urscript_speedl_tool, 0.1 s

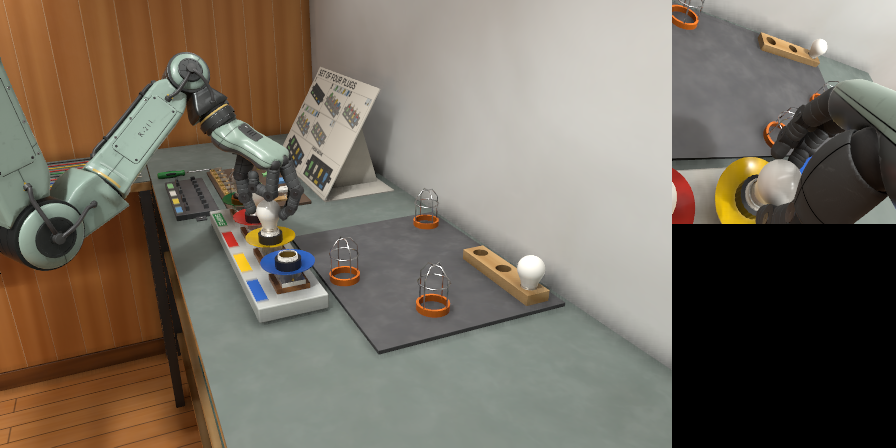R -134 380 974, 0 100 0, 96 0 -27, 47, tips 19 24 149, 31 89 150, 8 90 150, -13 49 72. Base. Camera 512, -1 39 92, 100 3 0

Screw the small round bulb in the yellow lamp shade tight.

speedl(in_tool([0.000, 0.000, 0.000, -0.01, -0.06, -1.50]), a=5)
rq_move(151)
set_thumb([0.000, 0.000, 0.000])
set_index([0.000, 0.000, 0.000])
set_middle([0.000, 0.000, 0.000])
set_ring([0.000, -0.003, 0.014])
set_base([0.000, 0.000, 0.00])
